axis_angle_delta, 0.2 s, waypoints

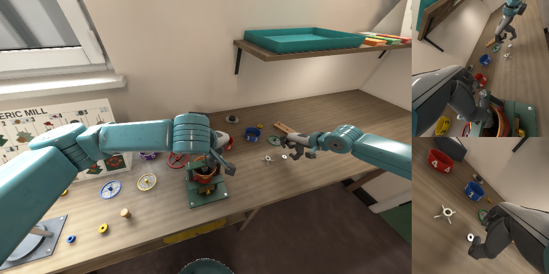R 556 -364 37, 4 1 -100, 96 27 4, 19, tips 17 23 106, 17 71 107, 6 43 74. L 439 -40 153, 3 -2 -100, -87 49 -4, 17, tips 17 -24 106, 17 -69 107, 7 -44 74. Base. Head 0 45. Camera 166 0 522, 71 0 -71, 0 -100 0

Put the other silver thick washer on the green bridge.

right position: 0.0 -0.2 -1.5; thumb: 0.0 0.0 0.1; index: 0.0 0.0 0.0; middle: 0.0 0.0 0.0
left gripper: 1.7; thumb: 0.0 0.0 0.0; index: 0.0 -0.1 0.0; middle: 0.0 0.0 0.0
